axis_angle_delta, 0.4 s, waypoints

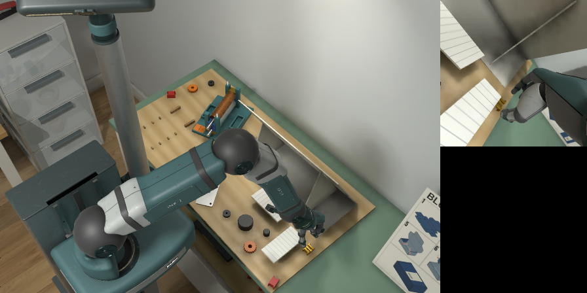R 245 523 67, 21 -17 -96, -1 98 -17, 26, tips 15 18 124, 15 75 125, 6 43 74. Base. Camera 667 -139 1467, -49 38 -78, 64 77 -2

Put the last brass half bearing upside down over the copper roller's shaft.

position: 0.5 -0.4 -4.1; rotation: -0.01 -0.13 -0.99 0.6; gripper: 2.7; thumb: 0.0 0.0 0.0; middle: 0.0 0.0 0.0
base: 0.0 0.0 0.0
